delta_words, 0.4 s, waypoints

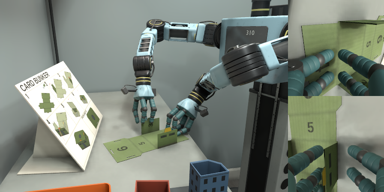R -6 350 822, 1 93 -38, -43 34 83, 32, tips 19 -25 131, 19 24 131, -19 24 131, -19 -24 131. L 103 383 794, -62 72 -32, -64 -69 -34, 5, tips 19 10 131, 19 -11 131, -19 -10 131, -19 11 131. Base. Camera 1204, -1 29 96, 100 2 0

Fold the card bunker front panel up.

R right 2 up 8 near 6 tipaway 0 close 1t500499500i500501500m500500500r500500500 L down 1 near 1 open 5t500500500i500496502m500498501r500500500 B500500500
